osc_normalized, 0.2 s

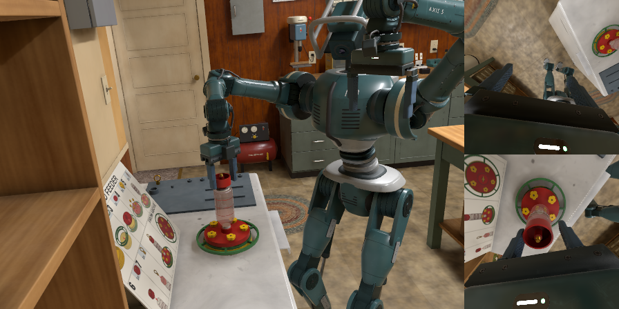R 536 -97 202, 0 0 -100, -100 2 0, 66. L 435 318 444, 0 0 -100, 0 -100 0, 110. Base. Camera 1187 716 653, -61 -72 -34, -74 67 -8

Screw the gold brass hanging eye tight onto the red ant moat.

[-0.001, 0.000, 0.042, 0.000, 0.000, 0.000, -0.19, 0.000, 0.000, 0.000, 0.000, 0.000, 0.000, -1.00, 0.000, 0.000, 0.000]
